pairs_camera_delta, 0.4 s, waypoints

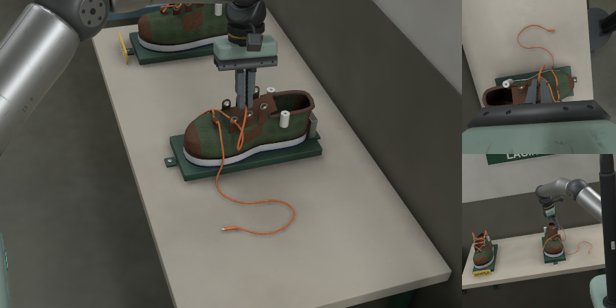R 27 -102 1236, 0 88 47, -97 11 -21, 5. Camera 932, 5 -73 -68

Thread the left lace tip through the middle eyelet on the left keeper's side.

position x=-4 y=-4 z=+24 rotation rx=-2.3 ry=+7.6 rz=+6.4 grip=-5
